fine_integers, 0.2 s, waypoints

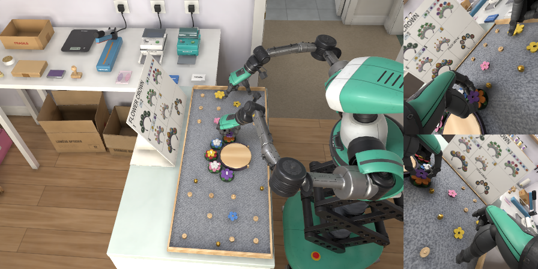R 517 -316 63, 0 1 -100, 97 26 1, 71, tips 15 -12 123, 15 104 124, 6 44 74, -10 40 66, -21 39 60. L 543 -95 48, -1 0 -100, -95 30 1, 23, tips 15 -26 124, 24 -66 125, 6 -63 125, -10 -43 56, -22 -41 51. Base. Camera 515 883 1190, 10 -64 -76, -99 -9 -5
51728,-31562,6316,-19097,-24925,-143,7075,1544,-1210,12275,1528,10353,12444,608,4377,7434,-957,3994,6630,-2139,3899,5955,54337,-9481,4766,18540,-25298,-57,2345,1488,-2566,12412,2418,-6564,12534,581,-6258,12455,-1016,-4253,5616,-2173,-4150,5122,0,0,0

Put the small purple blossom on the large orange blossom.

51729,-31559,6315,-19097,-24924,-143,7107,1552,-1222,12271,1556,10521,12349,610,4376,7423,-959,3997,6645,-2066,3879,5956,54263,-9502,4433,18867,-25053,-59,819,1600,-3558,12209,2331,-5903,12346,581,-6158,12455,-1053,-4208,5586,-2131,-4148,5112,-1,1,-2
